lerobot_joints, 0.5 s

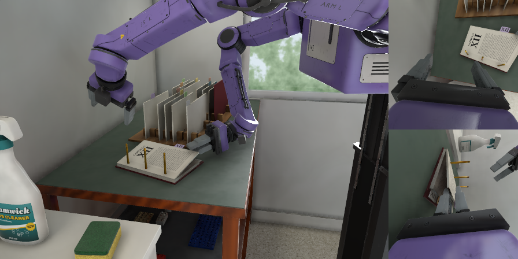R joints 77 27 39 106 -67 82 16, 477 -44 49, 85 49 -21, 13 19 97, 15. L joints 107 12 37 55 13 -50 76, 689 52 208, 21 -62 -76, -87 24 -44, 94. Torso joints 818. Base. Camera 466 861 436, 0 -94 -34, -100 0 -1
{"right_j1.pos": 76.6, "right_j2.pos": 27.1, "right_j3.pos": 39.3, "right_j4.pos": 106.4, "right_j5.pos": -66.6, "right_j6.pos": 82.2, "right_j7.pos": 16.1, "right_grip.pos": 16, "left_j1.pos": 106.6, "left_j2.pos": 11.8, "left_j3.pos": 37.2, "left_j4.pos": 55.0, "left_j5.pos": 13.3, "left_j6.pos": -50.0, "left_j7.pos": 76.3, "left_grip.pos": 100, "t1.pos": 817.9, "forward.pos": 0.0, "left.pos": 0.0, "turn_left.pos": 0.0}

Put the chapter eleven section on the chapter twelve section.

{"right_j1.pos": 98.9, "right_j2.pos": 37.7, "right_j3.pos": 40.3, "right_j4.pos": 130.2, "right_j5.pos": -22.0, "right_j6.pos": 77.3, "right_j7.pos": -1.2, "right_grip.pos": 16, "left_j1.pos": 106.8, "left_j2.pos": 11.8, "left_j3.pos": 37.2, "left_j4.pos": 55.1, "left_j5.pos": 13.3, "left_j6.pos": -50.0, "left_j7.pos": 76.4, "left_grip.pos": 100, "t1.pos": 817.1, "forward.pos": 0.0, "left.pos": 0.0, "turn_left.pos": 0.0}
